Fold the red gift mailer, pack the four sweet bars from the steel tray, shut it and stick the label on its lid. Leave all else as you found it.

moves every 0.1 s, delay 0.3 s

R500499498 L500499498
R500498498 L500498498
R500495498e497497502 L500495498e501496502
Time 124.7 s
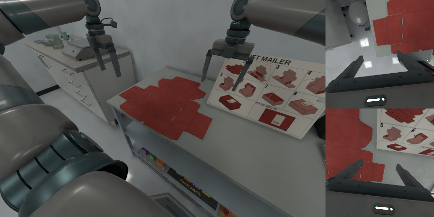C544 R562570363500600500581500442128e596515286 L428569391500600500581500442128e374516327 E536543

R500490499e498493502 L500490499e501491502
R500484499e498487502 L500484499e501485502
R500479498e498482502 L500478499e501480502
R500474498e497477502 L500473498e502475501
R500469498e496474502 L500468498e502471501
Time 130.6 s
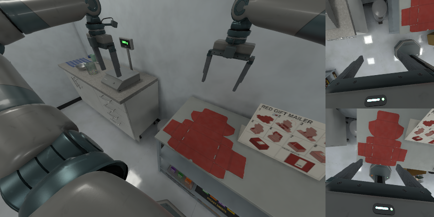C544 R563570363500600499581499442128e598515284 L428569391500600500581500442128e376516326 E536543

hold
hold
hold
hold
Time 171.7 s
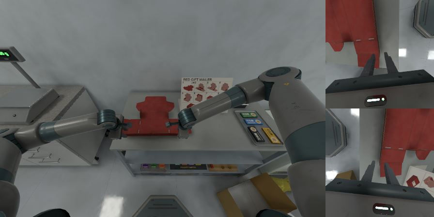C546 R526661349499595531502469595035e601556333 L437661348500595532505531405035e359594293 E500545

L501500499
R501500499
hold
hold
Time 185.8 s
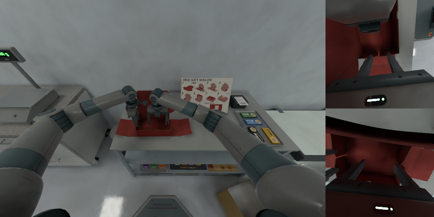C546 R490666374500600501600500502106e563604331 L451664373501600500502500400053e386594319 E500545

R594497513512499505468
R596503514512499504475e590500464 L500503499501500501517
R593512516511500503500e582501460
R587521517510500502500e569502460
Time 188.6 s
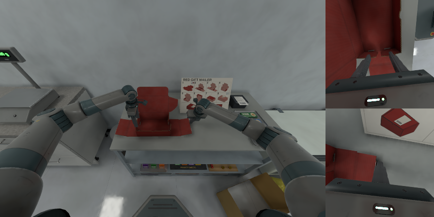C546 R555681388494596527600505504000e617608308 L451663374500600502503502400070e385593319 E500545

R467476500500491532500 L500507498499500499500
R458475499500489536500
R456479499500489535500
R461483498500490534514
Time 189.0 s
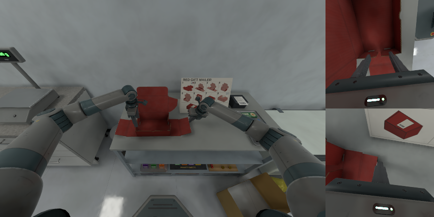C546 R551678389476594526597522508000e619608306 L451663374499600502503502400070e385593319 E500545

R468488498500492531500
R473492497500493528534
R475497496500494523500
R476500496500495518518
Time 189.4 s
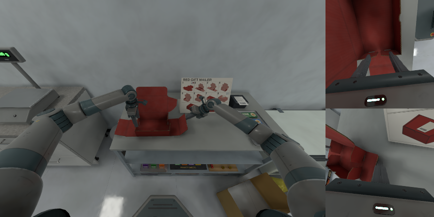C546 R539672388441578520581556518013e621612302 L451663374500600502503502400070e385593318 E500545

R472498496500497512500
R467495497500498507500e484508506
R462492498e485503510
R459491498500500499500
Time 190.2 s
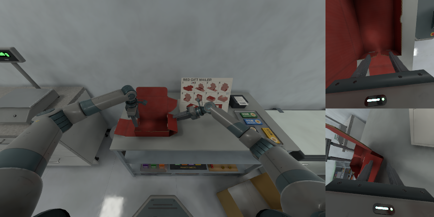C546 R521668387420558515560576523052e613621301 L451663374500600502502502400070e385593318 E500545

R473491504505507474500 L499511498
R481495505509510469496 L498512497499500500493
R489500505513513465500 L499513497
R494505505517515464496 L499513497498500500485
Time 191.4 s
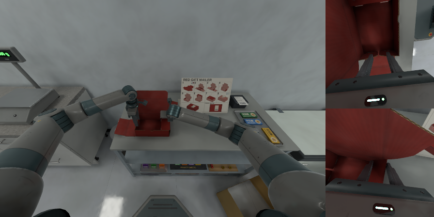C546 R506668390488582556599509508051e592615319 L452664374500600500503500400051e386594319 E500545

R501501500500500499500
hold
R501502500502501499485
R501506499509504497500
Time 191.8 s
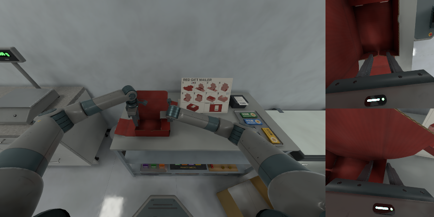C546 R506668390489582557599508508051e591615319 L451664374500600500503500400051e386594319 E500545

R501512498517506495500
R502517497522506494500
R505517498524506495500
R508512500522504497500e499522481
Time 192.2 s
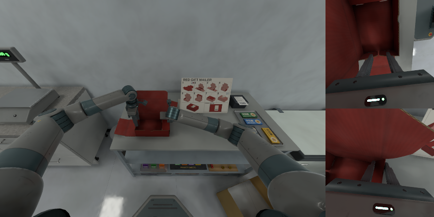C546 R506668390492579561600506506036e591616318 L451664374500600500503500400051e386594319 E500545

R508506502518502498486
R507502503513501499500
R507501504508500499484
R505503503
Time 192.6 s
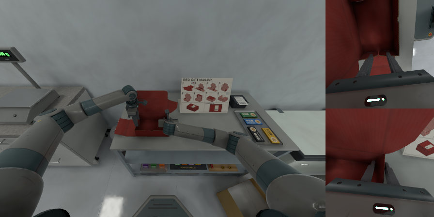C546 R507673390499562579600501501036e589625313 L451664374500600500503500400051e386594319 E500545

R503505503502500499490
R502509502
R502513502
R501517502500501500500
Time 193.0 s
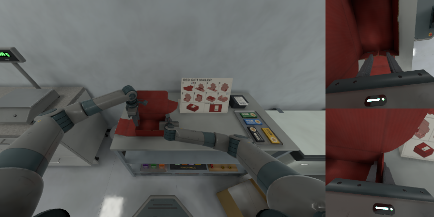C546 R509673390499555584600500501018e590627310 L451664374500600500503500400050e386594319 E500545

R501521502
R500523501498500500495
R500526501499500500495
R499527502
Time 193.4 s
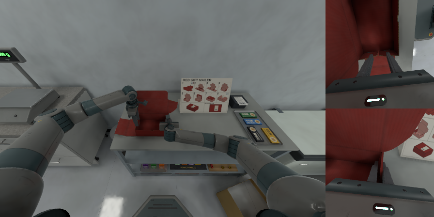C546 R509674391500553585600500500014e590628310 L451664375500600500503500400049e386594320 E500545

R499527502
R499527503e494511493
R499528504
R499527504
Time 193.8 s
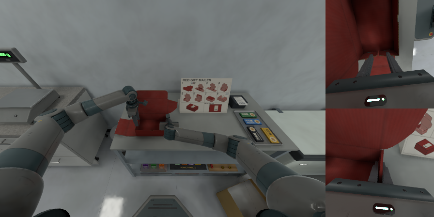C546 R509677391500558581600500500012e589628311 L451665375500600501502501400049e386594321 E500545

R499526505509500500506
R499527505
R499529505510500500510
R499529505509501500503
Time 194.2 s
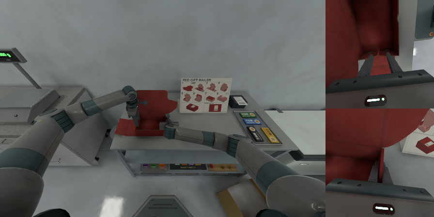C546 R509678391500561580600500500011e589627312 L451664376500600501502501400049e386594321 E500545

hold
R502530504508503500500
hold
hold
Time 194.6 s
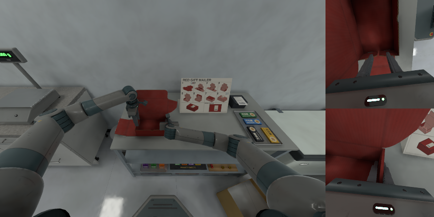C546 R508678392498560580600500502015e589627312 L451664376500600501502501400049e386594321 E500545

hold
R500519504
R499508503
R499498504
R498490504508502500500e497502498
R498487505e497502499
R498489504e496502499
Re497503498
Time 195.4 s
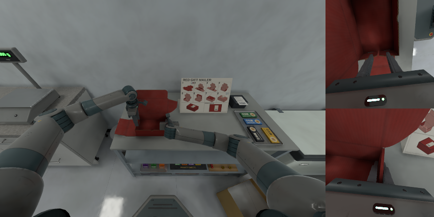C546 R509678391498561579600500502015e589627311 L451664375500600501502501400049e386594320 E500545

R499496499505501500500
hold
hold
hold
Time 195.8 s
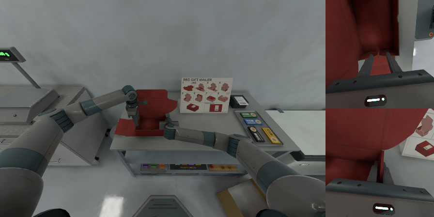C546 R509675391499557582600500501015e589627310 L451664374500600501503501400049e386594319 E500545

R500499500501500500493
R502498501
hold
hold
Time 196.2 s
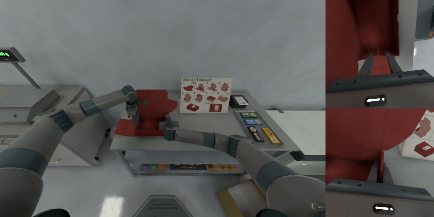C546 R509675391500555583600500500015e589627310 L451664374500600501502501400049e386594319 E500545

R501503501
R501507501501500500500
R501512501
R501516501
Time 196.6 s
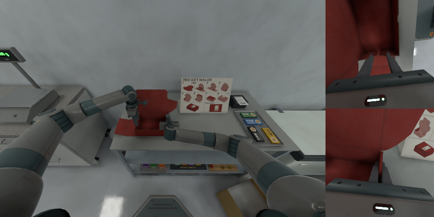C546 R509674391500555583600500501009e590627310 L451664374500600501502501400049e386594319 E500545

R501520501
R501523501
R501526501
R501527501
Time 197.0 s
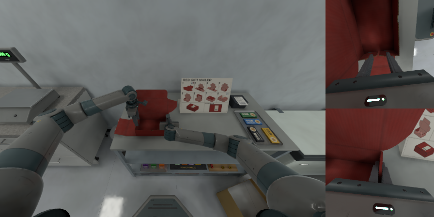C546 R509675392499554584600500501009e590628310 L451664375500600502502502400049e386594320 E500545

R501528501e495509493
R501529502
R501528503
R502527504508501500500
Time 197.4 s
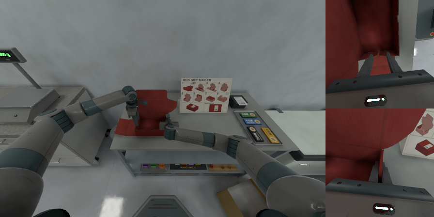C546 R509677392499558582600500501010e589628311 L451664376500600502502502400049e386594320 E500545

R502527504
R502528505509501500504
R502528504509501501500
hold
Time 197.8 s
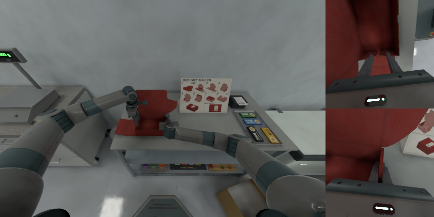C546 R509679392499560580600499501010e589627312 L451665376500600502502502400049e386594321 E500545

hold
R504529504
hold
hold
R504522504
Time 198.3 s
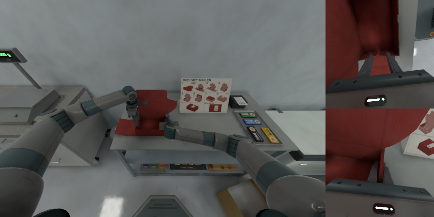C546 R508678392498559580600500503014e589627312 L451664376500600502502502400049e386594321 E500545

R504515504
R504507504
R504500504 L498506498
R503499504 L495492497500499500500
R503499505 L490476497501495499492
L481467499502483497500
L473466502503468494480
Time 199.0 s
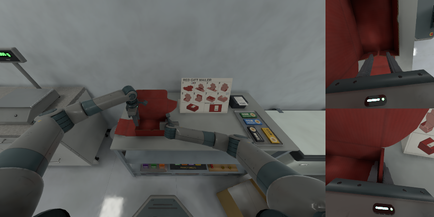C546 R508678391498561580600501502014e590627311 L451664375500600501502501400049e386594320 E500545

L467477505503455492500
L465488508504448491490
L463495511504444490500
L462498512504443490488
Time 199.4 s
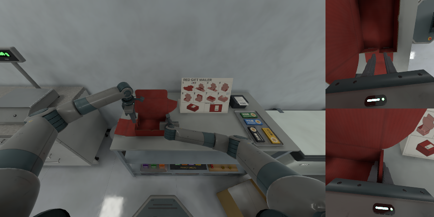C546 R509676391499557582600500501014e590628309 L447656374502600503517502401030e381591316 E500545

L460501512504442490500e473504473
Re498502499 L457504513505442490495e475505473
L453510515505445491500
L449518516505450492500
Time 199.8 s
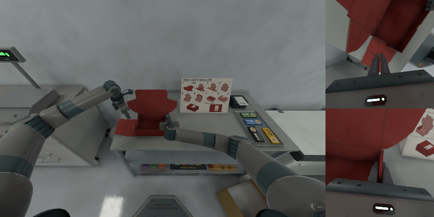C546 R509676391499556583600500501014e590628309 L435654377509599511568502427005e371593308 E500545

L447530518505463495500
L448541518505476498500
L457549515
L469551511503494501500
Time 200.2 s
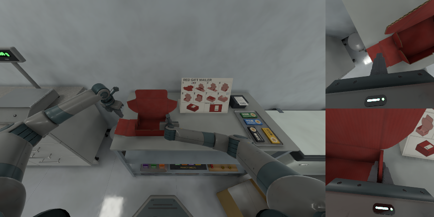C546 R509676391499556583600500501014e590627310 L421656381510597521597495478000e364594299 E500545

L484549507
L495545503
L501532501
hold
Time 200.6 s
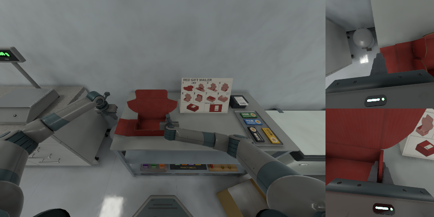C546 R509676391499556583600500501014e590627310 L407670386507596527600493499000e362599293 E500545

hold
hold
L501500499500500501500
hold
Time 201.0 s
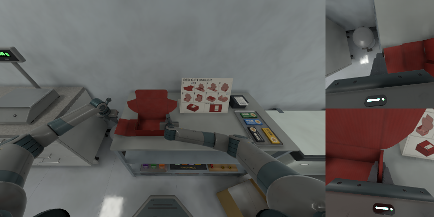C546 R509676391499556583600500501014e590627310 L405681387506596528600494500000e364604293 E500545

hold
L506499499500501497500
L511497499500501493500
L517489499500504484500
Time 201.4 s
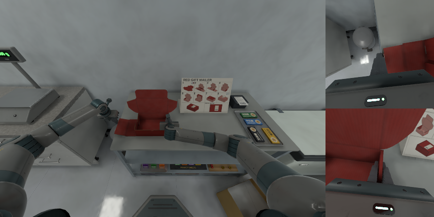C546 R509676391499556583600500501014e590627310 L405682387505596528600495500000e364604293 E500545

L523480499500507475500
R502505500 L535474499500509468500
L545473499500510464500
L547478499500510464500
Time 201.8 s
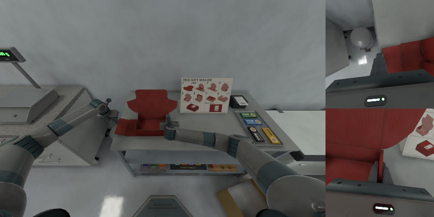C546 R509676391499556583600500501014e590627310 L407681387511595528599489498000e364604292 E500545

L540481500501509466514
L532487499501509469500
L531492496501508472521e518521503
L527498496501507477500e519520504
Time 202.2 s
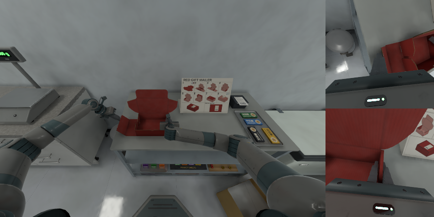C546 R509676391499556583600500501014e590627310 L418674387546585524589455489000e363606289 E500545

L526500495501505482519e517518505
L529498496501504488500
L533494497
L538492498
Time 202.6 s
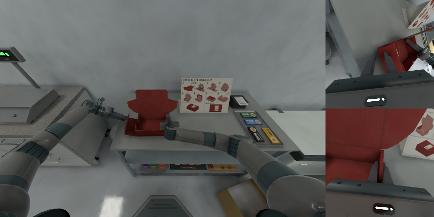C546 R509676391499556583600500501014e591627309 L427670386572567520570431482033e367612289 E500545

L541492498500500500500
L543491498500499504500
L542491498500498508505
L540490501500497514500
